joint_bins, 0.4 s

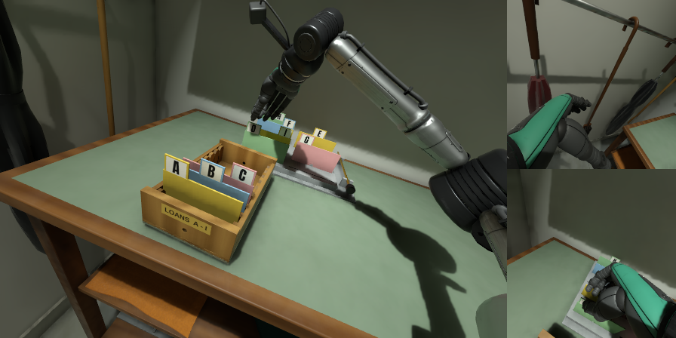R joints 137 62 -85 95 67 -85 77, 685 -328 133, 26 20 -95, 76 -65 7, 16, tips 15 32 125, 21 62 125, 3 62 125, -12 63 122, -27 64 109. L joints 118 112 -20 127 116 -89 89, 365 320 294, 51 -58 -63, -75 -67 1, 96, tips 15 12 123, 21 -106 124, 4 -106 125, -13 -107 122, -28 -104 102. Torso joints 39. Base. Head -33 9. Camera 283 -50 258, 68 -54 -50, -49 -84 24

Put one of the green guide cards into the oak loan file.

122 131 127 132 124 135 130 42 128 128 128 128 128 128 128 128 128 128 128 128 128 128 128 128 128 128 128 128 128 128 255 128 128 128 128 128 128 128 128 128 128 128 128 128 128 128 128 128 128 128 128 128
